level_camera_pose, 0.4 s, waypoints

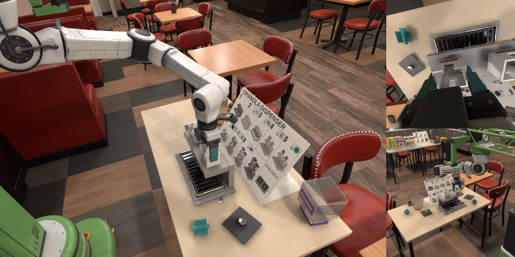R 9 594 587, 0 100 0, -33 0 94, 69. Base. Camera 1549, -6 63 77, 100 9 0
R502648397500600500467500594069 B500500500

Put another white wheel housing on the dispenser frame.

R502649397500600500467500594088
